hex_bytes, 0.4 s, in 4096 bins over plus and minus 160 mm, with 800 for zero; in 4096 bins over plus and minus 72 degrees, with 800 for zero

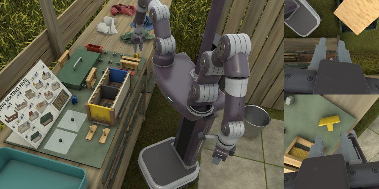R -1 1038 1433, 0 100 1, 90 0 44, 36. L 337 881 466, 1 100 -1, -44 0 -90, 24. Base. Camera 1151, 2 73 68, 100 -3 0

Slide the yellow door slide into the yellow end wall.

7FC7E590E8007FF7F29DB800800800800800800BE9800800800
